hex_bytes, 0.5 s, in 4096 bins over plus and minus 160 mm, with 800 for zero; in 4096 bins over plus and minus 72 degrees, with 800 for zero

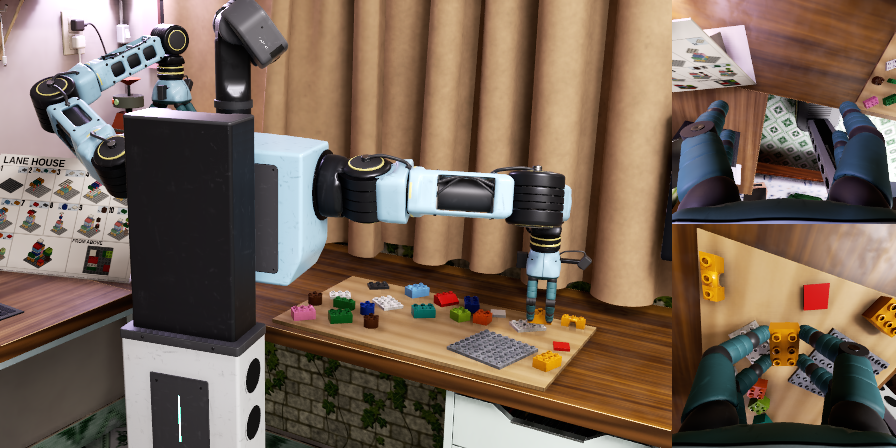R 425 637 1651, 1 100 0, -25 1 -97, 25, tips 19 -20 130, 19 21 130, -19 21 131, -19 -21 130. L -369 347 1968, 0 100 0, 94 0 -33, 112, tips 19 66 131, 19 -66 131, -19 -66 131, -19 66 131. Base. Camera 1453, 0 27 96, 100 -1 0

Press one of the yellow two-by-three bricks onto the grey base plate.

53CA578A47F37F8A6EE88800800800800800800800800800800800800800800800800800800000800800800800800800800800800800800800800800800
